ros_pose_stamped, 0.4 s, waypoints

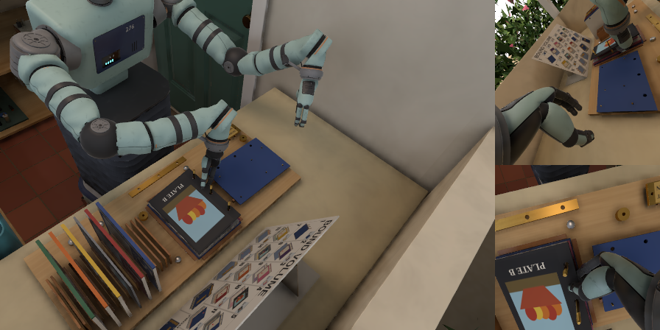R 558 -134 62, 31 -80 -51, -15 49 -86, 0, tips 13 35 103, 17 45 105, 4 45 105. L 659 176 167, 0 0 -100, -53 85 0, 39, tips 12 -14 104, 18 -65 105, 4 -65 106. Base. Camera 909 -555 858, -29 55 -78, 81 58 10
right_pose: {position: {x: 0.5582, y: -0.1343, z: 0.0619}, orientation: {x: -0.141, y: 0.858, z: -0.484, w: 0.100}}
right_gripper: {position: 0.0000}
right_thumb: {thumb_x: 0.0132, thumb_y: 0.0352, thumb_z: 0.1031}
right_index: {index_x: 0.0174, index_y: 0.0446, index_z: 0.1051}
right_middle: {middle_x: 0.0039, middle_y: 0.0446, middle_z: 0.1052}
left_pose: {position: {x: 0.6593, y: 0.1760, z: 0.1674}, orientation: {x: -0.274, y: 0.962, z: 0.000, w: 0.001}}
left_gripper: {position: 0.0393}
left_thumb: {thumb_x: 0.0123, thumb_y: -0.0136, thumb_z: 0.1040}
left_index: {index_x: 0.0177, index_y: -0.0655, index_z: 0.1052}
left_middle: {middle_x: 0.0036, middle_y: -0.0655, middle_z: 0.1056}
base: {forward: 0.0000, left: 0.0000, turn_left: 0.000}

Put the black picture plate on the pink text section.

right_pose: {position: {x: 0.5576, y: -0.1351, z: 0.0573}, orientation: {x: -0.142, y: 0.872, z: -0.459, w: 0.098}}
right_thumb: {thumb_x: 0.0184, thumb_y: 0.0737, thumb_z: 0.0734}
right_index: {index_x: 0.0144, index_y: 0.0142, index_z: 0.0850}
right_middle: {middle_x: 0.0043, middle_y: 0.0276, middle_z: 0.0943}
left_pose: {position: {x: 0.6593, y: 0.1765, z: 0.1672}, orientation: {x: -0.274, y: 0.962, z: 0.001, w: 0.001}}
left_thumb: {thumb_x: 0.0124, thumb_y: -0.0134, thumb_z: 0.1040}
left_index: {index_x: 0.0177, index_y: -0.0657, index_z: 0.1052}
left_middle: {middle_x: 0.0036, middle_y: -0.0657, middle_z: 0.1056}
base: {forward: 0.0000, left: -0.0001, turn_left: 0.000}
